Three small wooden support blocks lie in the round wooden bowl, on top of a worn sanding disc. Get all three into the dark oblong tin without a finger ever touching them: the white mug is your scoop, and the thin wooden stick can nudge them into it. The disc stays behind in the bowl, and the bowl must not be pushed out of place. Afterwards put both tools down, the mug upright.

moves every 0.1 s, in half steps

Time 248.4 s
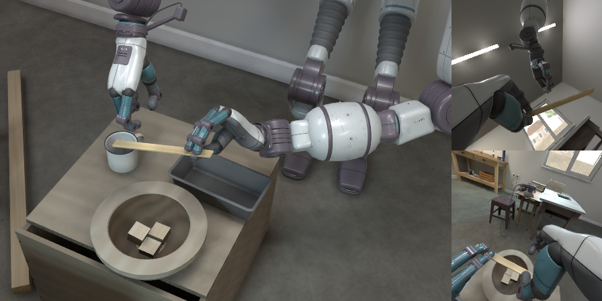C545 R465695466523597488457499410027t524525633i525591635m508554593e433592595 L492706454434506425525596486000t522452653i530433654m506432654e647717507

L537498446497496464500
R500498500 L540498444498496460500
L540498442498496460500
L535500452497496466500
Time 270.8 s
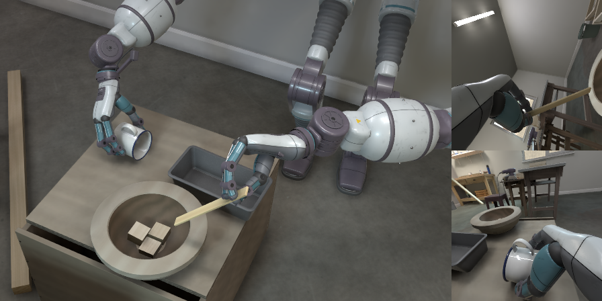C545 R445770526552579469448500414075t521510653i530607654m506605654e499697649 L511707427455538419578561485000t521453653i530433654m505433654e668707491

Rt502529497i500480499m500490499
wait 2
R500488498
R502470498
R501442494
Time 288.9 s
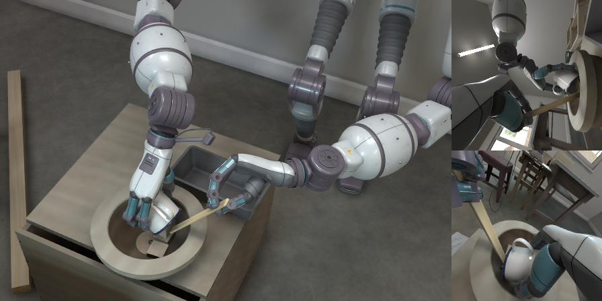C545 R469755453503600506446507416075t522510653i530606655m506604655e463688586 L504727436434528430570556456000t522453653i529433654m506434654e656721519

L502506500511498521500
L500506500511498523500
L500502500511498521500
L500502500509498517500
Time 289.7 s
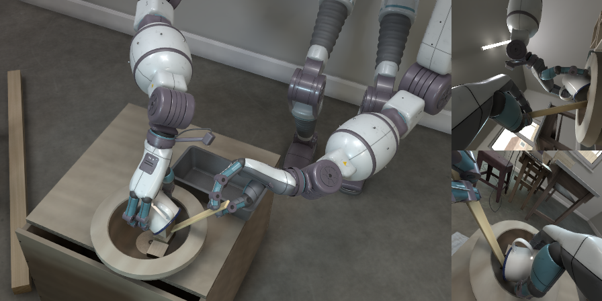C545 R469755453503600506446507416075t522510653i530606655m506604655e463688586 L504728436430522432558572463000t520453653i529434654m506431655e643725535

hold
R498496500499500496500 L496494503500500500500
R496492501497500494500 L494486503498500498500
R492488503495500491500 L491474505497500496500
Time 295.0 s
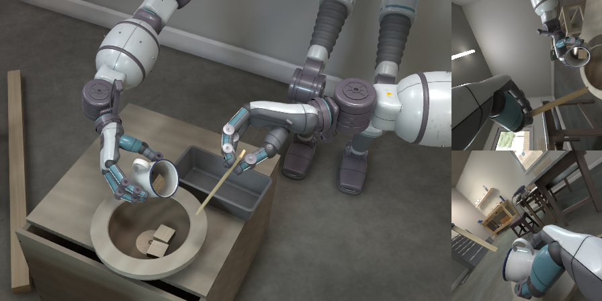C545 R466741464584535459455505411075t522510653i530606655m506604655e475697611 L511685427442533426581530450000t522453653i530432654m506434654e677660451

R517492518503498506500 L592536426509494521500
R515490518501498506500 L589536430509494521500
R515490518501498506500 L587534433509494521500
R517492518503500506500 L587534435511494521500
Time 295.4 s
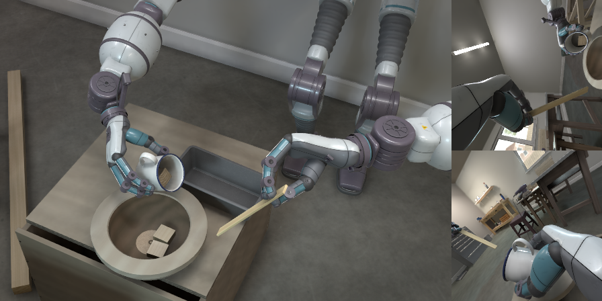C545 R469739467583539460455505411075t522510653i530606655m506604655e474695617 L528691413440530426578544455000t522453653i530432654m506434654e692680469

R519492521503498508500 L587534433511494519500
R529492534504498512500 L574530443508494515500
R541494548505498518500 L554524458506494513500e492564572
R558494566508498525500 L529514478e487544548
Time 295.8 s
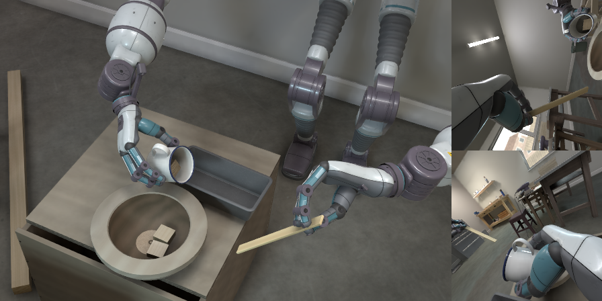C545 R476738475579549462455503411075t522510653i530606655m506604655e472689625 L543696401439529427573556461000t522453653i530432654m506434654e695695485

R570496579510496529500e449404580 L513508490e492524525
R570496575510496529500e440390561 Le495508509
R562500562510496527500e440396535
R554502549510496525500e456420519 L500500500
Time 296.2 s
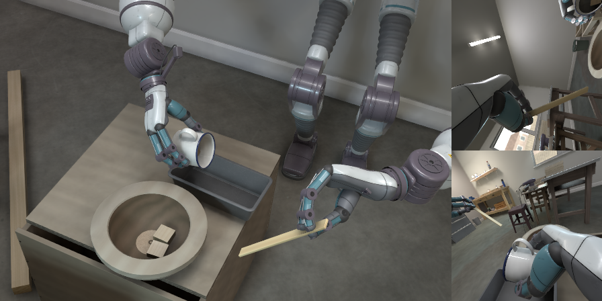C545 R489739489568566468457501410075t522510653i530606655m506604655e461669638 L544697400439528426573556461000t522453653i530432654m506434654e694698488

R547510533509496523500e490472514
R541514516510496525500e527528516
R537520503512498527500e552566513
R533526493515500532500e565586503
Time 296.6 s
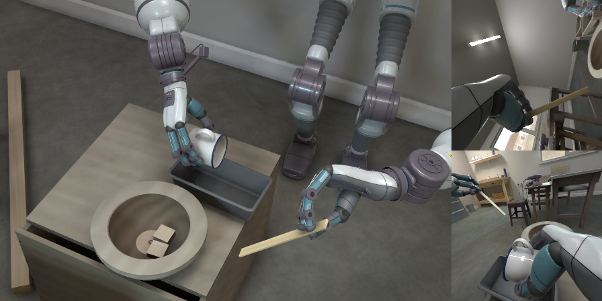C545 R497743492556579475458500409075t522510653i530606655m506604655e464671641 L544697400439528426573556462000t522453653i530432654m506434654e694698488

R534532487515500536500
R536534483516500538500
R534528483516498538500
R530522485515498536500
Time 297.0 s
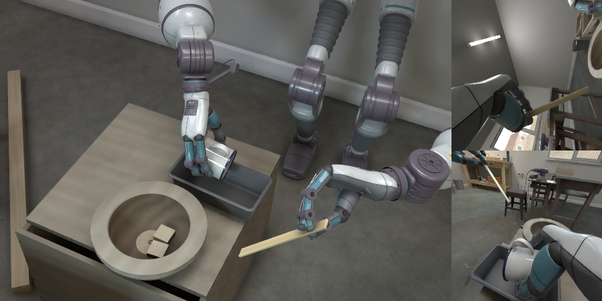C545 R503750490534593484458500409075t522510653i530606655m506604655e478688637 L544697400439528426573556462000t522453653i530432654m506434654e694698488

R524514486515500532500 L498500500
R521506489514500528500
R519502491512500527500
R517500491512498527500
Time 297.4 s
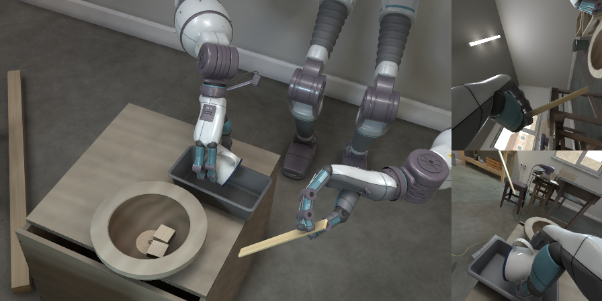C545 R506752488515599493458500409075t522510653i530606655m506604655e484698630 L544697400439528426573556462000t522453653i530432654m506434654e694698488

R519502493512500527500t501529497m500491498
R519500491512500527500
R519502491512500527500
R515500492512498525500
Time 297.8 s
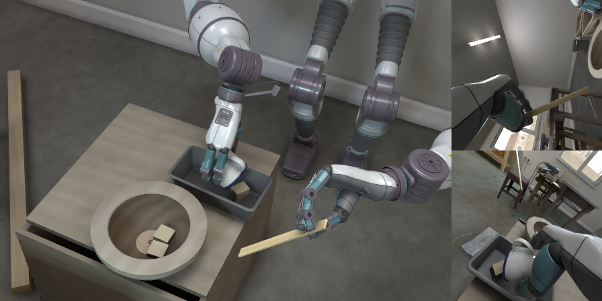C545 R509752487499600500457500410075t522510653i530606655m506604654e489704622 L544697400439528426573556462000t522453653i530432654m506434654e694698488

R513500494509498519500
R510498497506500513500
R508498497505500509500
hold
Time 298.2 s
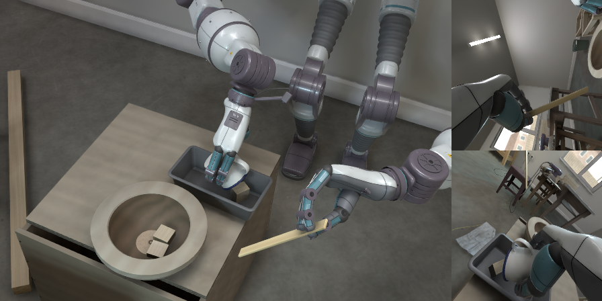C545 R510752486489599506458500409075t522510653i530606655m506604654e492707617 L544697400439528426573556462000t522453653i530432654m506434654e694698488

R502498500
R500498500500500502500
R500498500
hold
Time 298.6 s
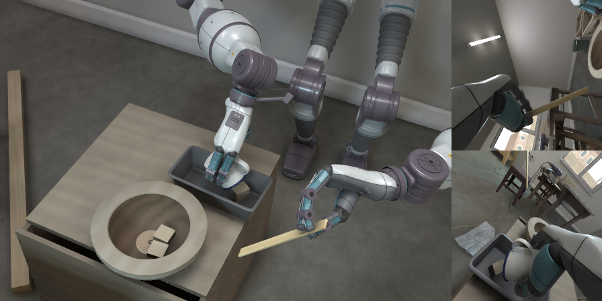C545 R511752486487599506458500409075t522510653i530606655m506604654e492708616 L544697400439528426573556462000t522453653i530432654m506434654e693698488

hold
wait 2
Le495508509
hold
R500490502 L491502509
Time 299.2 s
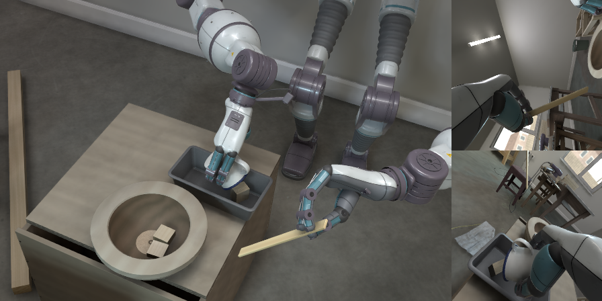C545 R511752486487599506458500409075t522510653i530606655m506604654e492708616 L544697400439529426573556462000t522453653i530432654m506434654e693699489

R498476502 L479502519499500496500
R492452501e481490493 L453506537499498492500
R486430500e472486488 L433506552496496488500
R473428494500502498500e467484485 L415512569498496486500t500479492m501507497
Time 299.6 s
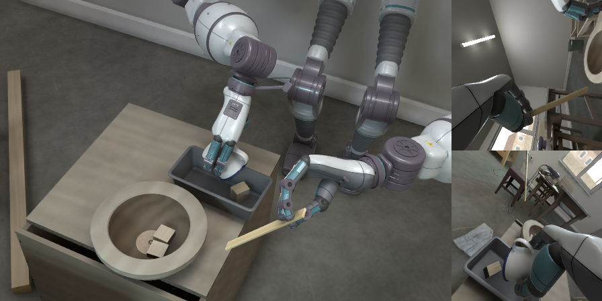C545 R509741486487599506458500409075t522510653i530606655m506604654e489706615 L534698409442531424577552462000t522453653i530432654m506434654e692695483

R458440486499502496500 L410512574498496484500
R439458473497502496500 L410514574499496482500
R424472465495502497500 L408516576499498482500
R417480460495502495500 L412516574499498482500
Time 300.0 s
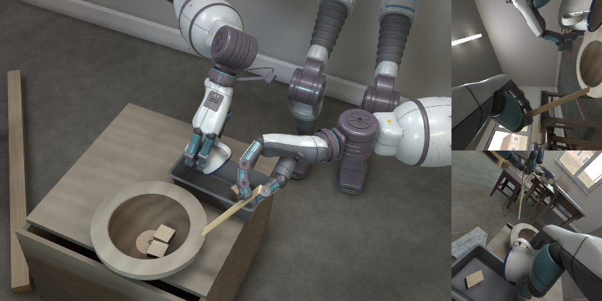C545 R496734481490599504457499410075t522510653i530606655m506604654e482702612 L517702424448535422583542464000t522453653i530432654m507434654e682682466

R413482458495504495500 L413520571500498484500
R411488457495504495500 L426532557500498486500e419490473
R406494455495504495500 L442550545501498490500e435512495
R402500452493502495500 L460566528e454532519
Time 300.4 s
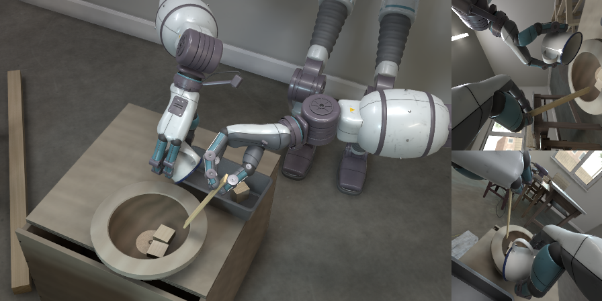C545 R481732473494600502455499411075t522510653i530606655m506604654e476698608 L504708433453539421587535465000t522453653i530432654m507434654e666680461

R402502450493502495500 L473580520e469550537
R410508453493502497500 L482574513
R422510453496504501500 L487564510
R441518458 L491548505
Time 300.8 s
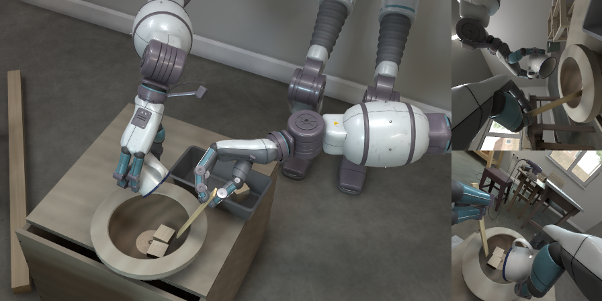C545 R463733464496600499453497412075t522510653i530606655m506604654e472696602 L500722437453539421587534465000t522453653i530432654m507434654e661690469

R458522460501502506500t500529497 L496538501
R477530469503500508500 L500530500503500506500
R492536475504500512500 L503522495505500509500
R506544483504500514500 L507522495506500511500
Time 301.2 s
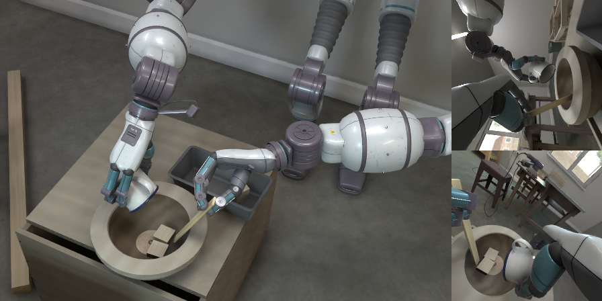C545 R456739457492600501453497412075t521510653i530606655m506604654e473697595 L499729437452540422586538466000t522453653i530432654m507434654e661697476

R512548486506500513500e517516481 L509516491506500513500
R517550489506500511500e517516481 L509518493506500513500e504544556
R517550489506500511500e520516483 L507516491506500513500e502538554
R519550491506500511500 L505514493506500513500e495542561
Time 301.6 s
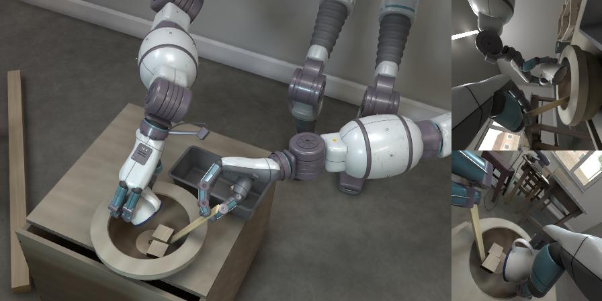C545 R459750454483598506453497412075t521510653i530606655m506604654e476700591 L500733435448539424582547468000t522453653i530432654m507434654e662705486

R517546491505500509500 L505516493506500513500e490548572
R517542491503500508500 L505516493506500511500
R513534492 L505514493505500509500
R511526494501500504500 L503508495503500508500
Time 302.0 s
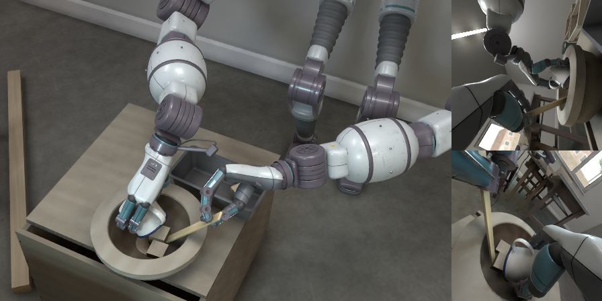C545 R462758453479597508453497412075t521510653i530606655m506604654e481704588 L501736433445538426578555470000t522453653i530432654m507434654e660712498

R508520497 L502508498503498508500
R506514497t503529497 L500508498503498510500
R504508497 L500506498504498512500
R502504498 L502504498506498515500
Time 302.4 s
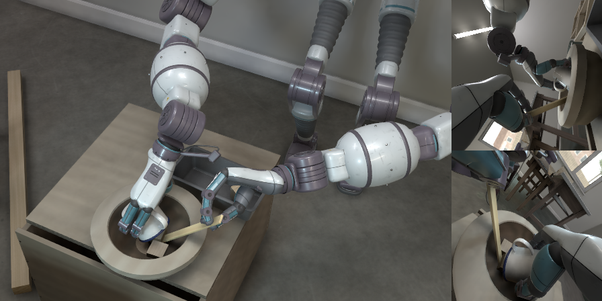C545 R463761452478597509453497412075t521510653i530606655m506604654e482705587 L501737433443536426575560472000t522453653i530432654m507434654e661709493

L502504500507498519500
L500502502507498521500
L500502500507498523500
L498502502507498521500
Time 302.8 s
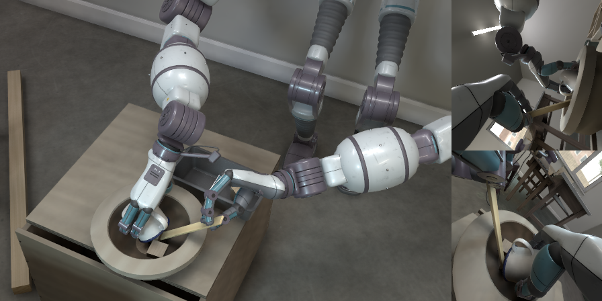C545 R462761452478597509453497412075t521510653i530606655m506604654e483705587 L501737433439532427565572477000t521452653i530433654m507432655e660706488

L500500500505498518500t502479492i499510496m500510495
L498500502503498510500
L500500500
hold
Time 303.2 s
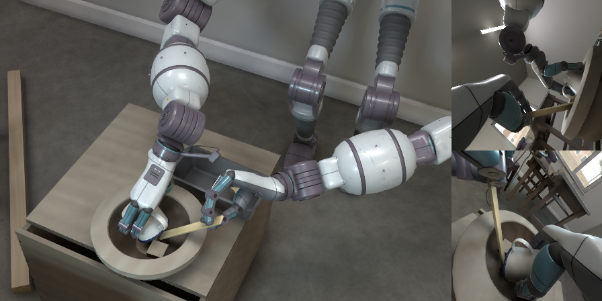C545 R462761452478597509453497412075t521510653i530606655m506604654e483705587 L501737433438530427561576479000t520452653i529433654m506431655e659706488

hold
L500500500500500502500
R502498500500500498500 L500498500
R500494500 L498492502500500500500
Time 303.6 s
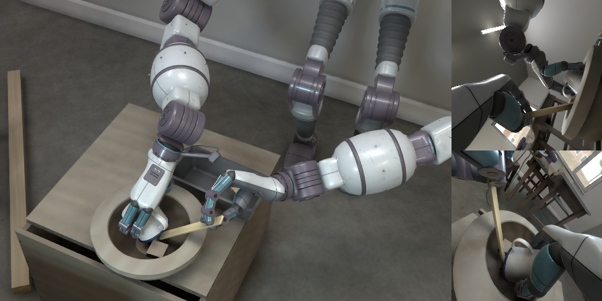C545 R463761452478597509453497412075t521510653i530606655m506604654e483705587 L501737433438530427561577479000t520452653i529433654m506431655e659706487

R500488500497500496500 L494484503498500498500t504479492i500509497m500512494
R500480500 L491472505497502496500
R498476502497498494500 L489462506495502495500
R496474503495498493500 L489456506493504493500
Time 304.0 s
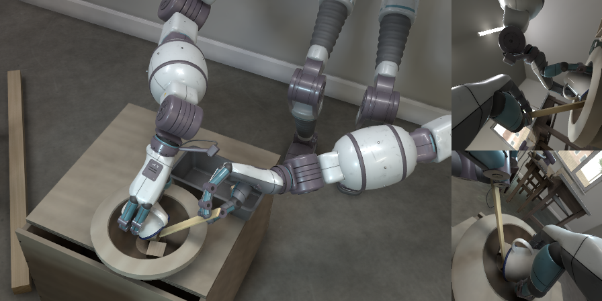C545 R462757452481598507453497412075t521510653i530606655m506604654e481704588 L499732434439530427563574477000t520452653i529433654m506431655e659706488

R494474503492500487500 L487456508493504493500
R494472503491500483500 L487450506493504491500
R491472505489500479500 L483450511493504491500e497512521
R489472508487500478500 L483448509490506489500e492516527
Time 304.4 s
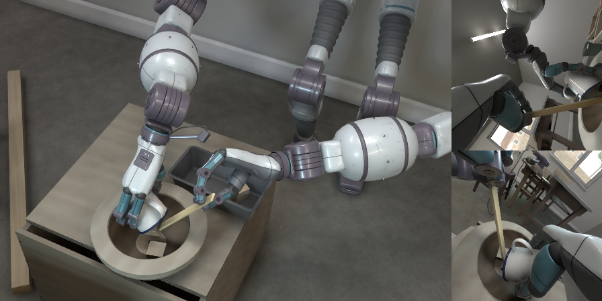C545 R462753453490600501453496412075t521510653i530606655m506604654e479702591 L497723436438530427567568471000t520452653i529433654m506431655e660707490

R489476508486502476500 L481452511490506489500e487522534
R491478505487502478500 L485458510490506489500e483526539
R493484507489500477500 L486464512493504491500e487514522
R493484507487500478500 L486460512491504493500e498484472
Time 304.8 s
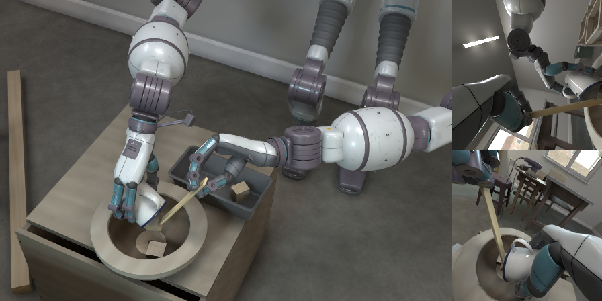C545 R461749454506600492452496412075t521510653i530606655m506604654e476700597 L494715438438530428571561464000t520452653i529433654m506431655e657712497

R491482507484500474500 L480452513489506492500
R493486509483500470500 L480452513488508488500t505479492
R489484508483500468500 L478452515490508485500
R489488510483500466500 L478458515489508483500
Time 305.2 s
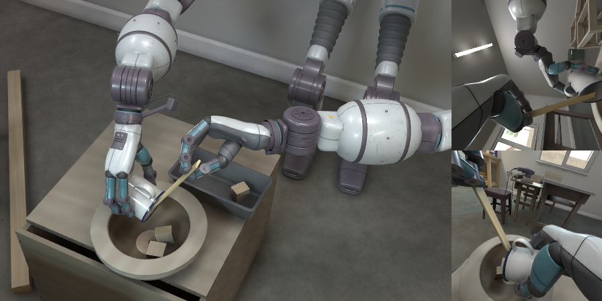C545 R460745455527594480451495413075t521510653i530606655m506604654e474698602 L489704441437528428574551456000t521452653i529433654m506433654e658698477

R493490507481500466500 L476462516489508483500
R495494507481500466500 L476462516489510483500
R495496507481502468500e497494521 L474464518489510483500
R493496507481502468500 L474464516489508483500
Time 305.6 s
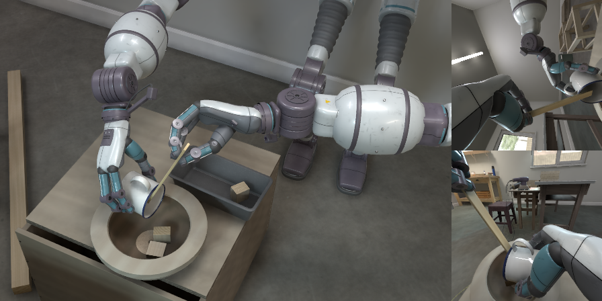C545 R459743456545584470450495413075t521510653i530606655m506604654e473696607 L485698444436529429576540448000t522452653i529432655m506433654e653680460

R495498507481500468500 L474466516491508483500
R495500505483500470500 L476470516491506483500
R496500503484500472500 L476474516494504485500
R496500503486500474500 L474478518494502487500
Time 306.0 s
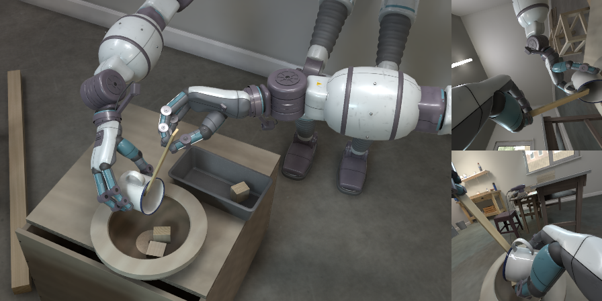C545 R459742456562567459449495414075t521510653i530606655m506604654e476698608 L480692448437532429578527443000t522452653i529432655m506434654e646663449

R499502504486500474500 L474476518494502487500e452416465
R497502505486500476500 L476478516494500487500e451418469
R499504504487500480500 L478480513494500489500e456428476
R498504502489500481500 L480486515496500488500e459446486
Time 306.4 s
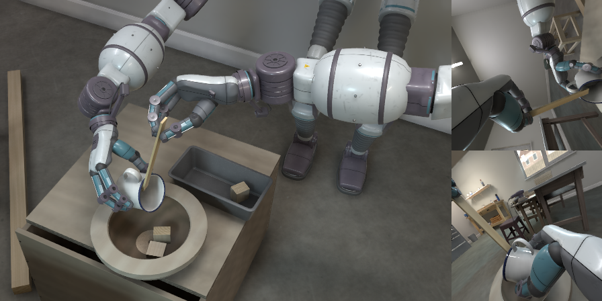C545 R459743457571553454449495414075t521510653i530606655m506604654e482703606 L475688451440533428579518442000t522452653i529432655m506434654e637648443

R498504500492500485500 L481488511497500490500e464452489
R500504500494500487500 L483490511497500490500e467458493
R498504500494502489500 L483494511495500491500e469462494
R500504500494500489500 L483490511495500493500t503479492i500511495
